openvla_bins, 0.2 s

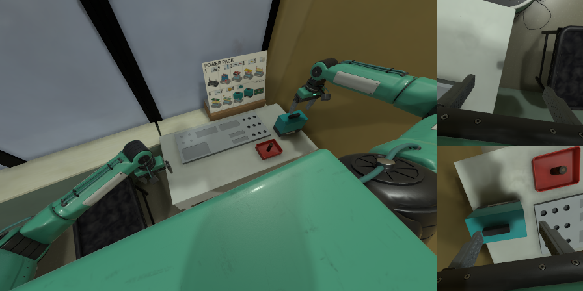R 421 -190 755, 0 55 84, -95 26 -16, 90. L -284 142 686, 0 56 83, -91 34 -23, 110. Base. Camera 1495, 0 -55 -83

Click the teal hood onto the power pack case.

120 135 112 128 128 128 209 128 128 128 128 128 128 255 128 128 128
